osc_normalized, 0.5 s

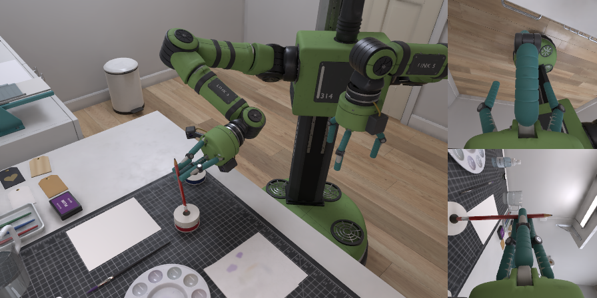R 534 -413 913, 77 -63 -11, 40 34 85, 12. L 455 -49 925, 0 0 -100, 0 -100 0, 102. Camera 1087 -265 1407, -79 -8 -60, -9 100 -1

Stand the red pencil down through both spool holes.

[-0.002, 0.000, -0.198, 0.000, 0.000, 0.000, 0.85, 0.000, 0.000, 0.000, 0.000, 0.000, 0.000, -1.00]
